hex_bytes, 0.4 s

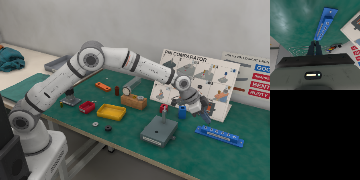R 322 624 847, 60 80 -10, 25 -7 97, 5. Camera 746, 0 49 87, 100 0 0

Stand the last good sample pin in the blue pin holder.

58B8F6B877E3629966FFF
